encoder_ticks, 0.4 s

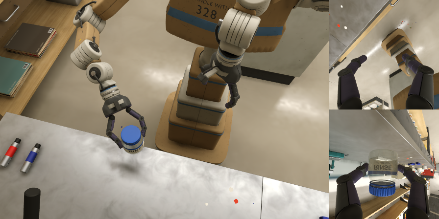R joints 33 46 -31 100 -47 -13 -32, 518 -210 1000, 60 60 -53, -70 71 0, 63, tips 0 -43 146, 0 37 146. L joints 141 -13 -129 83 -40 55 -115, 376 18 1153, 0 0 -100, -62 -78 0, 84, tips 0 51 146, 0 -50 147. Torso joints 577. Camera 793 -35 1731, -48 -12 -87, -25 97 1
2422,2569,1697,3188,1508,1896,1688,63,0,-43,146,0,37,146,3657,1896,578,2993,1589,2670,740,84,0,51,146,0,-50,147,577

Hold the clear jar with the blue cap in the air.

2495,2481,1624,3170,1431,1950,1635,48,0,-6,135,0,-12,125,3592,1901,571,2953,1536,2636,575,85,0,51,146,0,-50,147,575
